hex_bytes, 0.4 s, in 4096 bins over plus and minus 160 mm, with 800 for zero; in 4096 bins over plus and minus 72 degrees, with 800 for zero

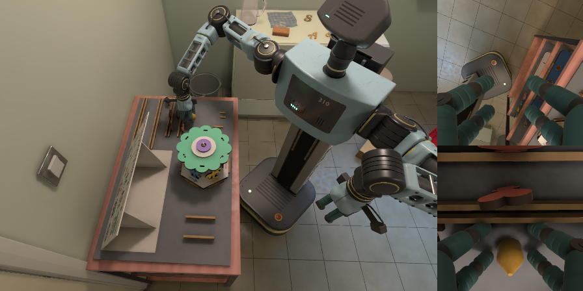R -143 910 746, 8 100 0, 4 0 100, 37, tips 19 -27 131, 19 26 131, -19 27 131, -19 -27 131. L 302 629 201, 0 100 0, -94 0 -33, 33, tips 19 25 131, 19 -25 131, -19 -25 131, -19 25 131. Base. Camera 936, 0 84 54, 100 0 0

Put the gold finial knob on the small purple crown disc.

8008008008008008008B48007DD8068008147FC8007E78018008137FF800800800800800800B3D800800800800800800800800800800800800800800800
